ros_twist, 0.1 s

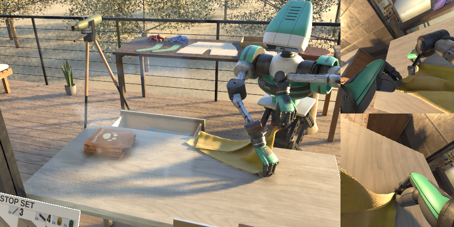R 581 165 824, -1 -6 -100, 25 97 -6, 0, tips 16 38 125, 21 51 126, 3 48 126, -13 47 122, -28 49 109. L 436 141 999, 7 -7 -100, -67 -75 0, 0, tips 14 -40 125, 21 -55 127, 3 -55 127, -12 -47 122, -27 -49 109. Base. Camera 1762 600 1733, -68 -58 -45, -63 77 -4

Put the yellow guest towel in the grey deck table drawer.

right_twist: {linear: {x: 0.000, y: 0.000, z: 0.000}, angular: {x: 0.00, y: 0.00, z: 0.00}}
right_gripper: {position: 0.000}
right_thumb: {thumb_x: 0.000, thumb_y: 0.000, thumb_z: 0.000}
right_index: {index_x: 0.000, index_y: 0.000, index_z: 0.000}
right_middle: {middle_x: 0.000, middle_y: 0.000, middle_z: 0.000}
right_ring: {ring_x: 0.000, ring_y: 0.000, ring_z: 0.000}
right_little: {little_x: 0.000, little_y: 0.000, little_z: 0.000}
left_twist: {linear: {x: 0.000, y: 0.000, z: 0.000}, angular: {x: 0.00, y: 0.00, z: 0.00}}
left_gripper: {position: 0.000}
left_thumb: {thumb_x: 0.000, thumb_y: 0.000, thumb_z: 0.000}
left_index: {index_x: 0.000, index_y: 0.000, index_z: 0.000}
left_middle: {middle_x: 0.000, middle_y: 0.000, middle_z: 0.000}
left_ring: {ring_x: 0.000, ring_y: 0.000, ring_z: 0.000}
left_little: {little_x: 0.000, little_y: 0.000, little_z: 0.000}
cmd_vel: {linear: {x: 0.000, y: 0.000}, angular: {z: 0.00}}
